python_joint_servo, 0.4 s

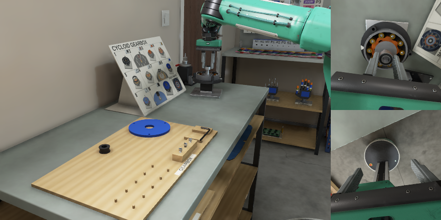R joints 142 42 -100 125 -44 89 -100, 347 -140 377, 0 1 -100, 0 -100 -1, 110. L joints 102 0 -107 62 -72 81 -15, 675 -73 139, 0 0 -100, 96 29 0, 31. Torso joints 618. Base. Camera -23 1126 403, 59 -74 -33, -78 -62 0
right.servo_j([2.485, 0.731, -1.743, 2.186, -0.764, 1.559, -1.748])
right.gripper.move(0.110)
left.servo_j([1.773, -0.002, -1.870, 1.076, -1.250, 1.410, -0.256])
left.gripper.move(0.031)
torso.move(0.618)
base.move(0.000, 0.000, 0.000)

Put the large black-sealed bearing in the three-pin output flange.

left.servo_j([1.758, -0.003, -1.877, 1.077, -1.259, 1.397, -0.254])
left.gripper.move(0.000)
